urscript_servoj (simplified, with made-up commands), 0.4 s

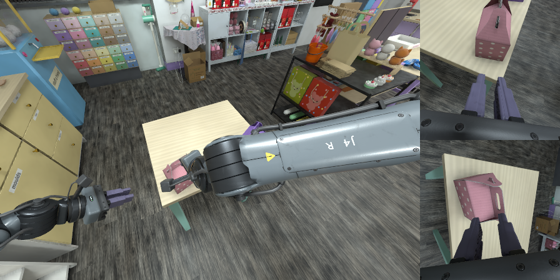R joints 127 16 -115 118 -49 -11 -111, 491 33 229, 53 32 -79, 66 43 61, 28. L joints 73 86 -82 125 -36 10 -107, 457 253 147, 41 -64 -65, -84 -54 0, 18. Torso joints 321. Base. Camera 236 -9 670, 64 -8 -77, -12 -99 0
right: servoj([2.2189, 0.2860, -2.0105, 2.0678, -0.8468, -0.1928, -1.9296])
right: rq_move(180)
left: servoj([1.2690, 1.5008, -1.4298, 2.1860, -0.6273, 0.1699, -1.8672])
left: rq_move(206)
set_torso([0.321])
set_base([0.000, 0.000, 0.0000])

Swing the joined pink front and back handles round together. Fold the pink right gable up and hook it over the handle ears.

halt
